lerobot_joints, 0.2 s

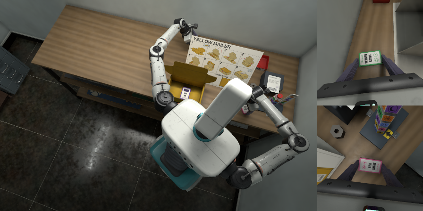R joints 90 18 -98 93 -100 85 -74, 487 -59 815, 15 -8 -99, -50 -86 0, 84. L joints 78 59 -86 44 -56 66 -71, 610 486 818, 41 -42 -81, -72 -70 0, 87. Torso joints 288. Base. Camera -176 -23 2035, 20 27 -94, 74 -67 -4
{"right_j1.pos": 90.3, "right_j2.pos": 18.0, "right_j3.pos": -98.1, "right_j4.pos": 92.8, "right_j5.pos": -99.8, "right_j6.pos": 84.5, "right_j7.pos": -73.9, "right_grip.pos": 65, "left_j1.pos": 77.6, "left_j2.pos": 58.7, "left_j3.pos": -85.8, "left_j4.pos": 43.6, "left_j5.pos": -55.7, "left_j6.pos": 65.9, "left_j7.pos": -71.2, "left_grip.pos": 68, "t1.pos": 288.3, "forward.pos": 0.0, "left.pos": 0.0, "turn_left.pos": 0.0}

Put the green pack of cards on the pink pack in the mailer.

{"right_j1.pos": 91.1, "right_j2.pos": 18.3, "right_j3.pos": -97.5, "right_j4.pos": 93.4, "right_j5.pos": -99.1, "right_j6.pos": 85.3, "right_j7.pos": -73.8, "right_grip.pos": 63, "left_j1.pos": 78.7, "left_j2.pos": 60.0, "left_j3.pos": -85.9, "left_j4.pos": 45.2, "left_j5.pos": -56.3, "left_j6.pos": 66.6, "left_j7.pos": -70.1, "left_grip.pos": 66, "t1.pos": 288.6, "forward.pos": -0.1, "left.pos": 0.0, "turn_left.pos": 0.0}
